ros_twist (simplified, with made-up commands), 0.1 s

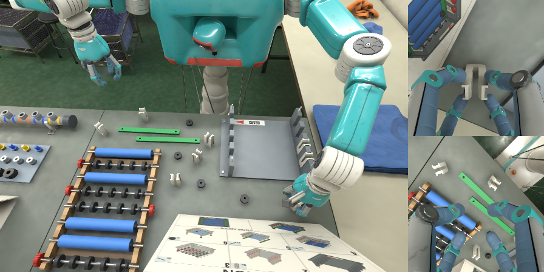R 359 -309 1016, 0 0 -100, 0 100 0, 41, tips 0 -27 123, 27 0 123, 0 27 123, -27 0 123. L 618 286 818, 1 0 -100, -20 -98 0, 33, tips 0 23 123, 25 0 123, 0 -24 123, -24 0 123. Base. Camera 823 50 1417, -56 -8 -83, -11 99 -3

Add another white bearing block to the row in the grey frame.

right_twist: {linear: {x: 0.000, y: 0.000, z: 0.000}, angular: {x: 0.00, y: 0.00, z: 0.00}}
right_gripper: {position: 0.041}
right_thumb: {thumb_x: 0.000, thumb_y: 0.000, thumb_z: 0.000}
right_index: {index_x: 0.000, index_y: 0.000, index_z: 0.000}
right_middle: {middle_x: 0.000, middle_y: 0.000, middle_z: 0.000}
right_ring: {ring_x: 0.000, ring_y: 0.000, ring_z: 0.000}
left_twist: {linear: {x: 0.000, y: 0.000, z: 0.000}, angular: {x: 0.00, y: 0.00, z: 0.00}}
left_gripper: {position: 0.024}
left_thumb: {thumb_x: 0.000, thumb_y: -0.019, thumb_z: 0.000}
left_index: {index_x: -0.015, index_y: 0.000, index_z: 0.000}
left_middle: {middle_x: 0.000, middle_y: 0.019, middle_z: 0.000}
left_ring: {ring_x: 0.017, ring_y: 0.000, ring_z: 0.000}
cmd_vel: {linear: {x: 0.000, y: 0.000}, angular: {z: 0.00}}
